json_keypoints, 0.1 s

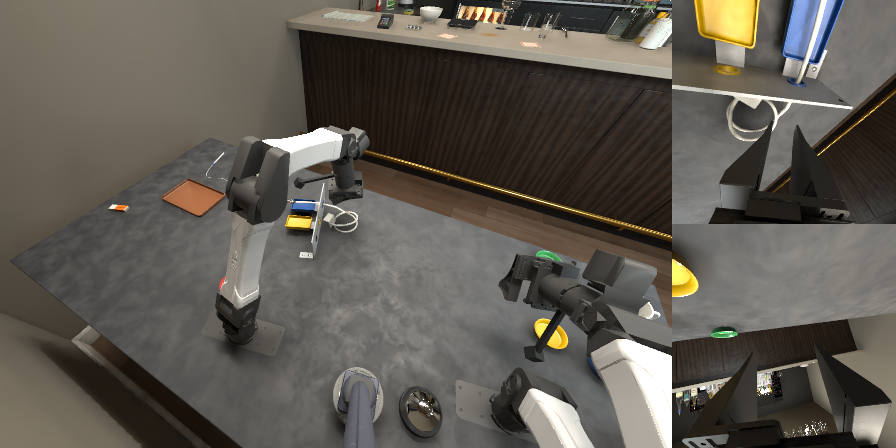R 289 -307 115, 79 11 -61, -11 99 3, 75. L 494 190 83, 27 -7 -96, 94 22 25, 28. Camera -85 21 643, 64 18 -75, 27 -96 0
{"right": {"points": [194.3, -319.5, 188.4, 294.0, -354.1, 114.2, 283.4, -259.7, 116.7]}, "left": {"points": [461.6, 197.6, 198.6, 516.5, 194.9, 89.2, 471.1, 184.4, 77.3]}}

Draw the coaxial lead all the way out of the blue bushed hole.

{"left": {"points": [462.8, 197.6, 196.3, 517.6, 195.5, 86.8, 472.1, 185.2, 74.9]}}
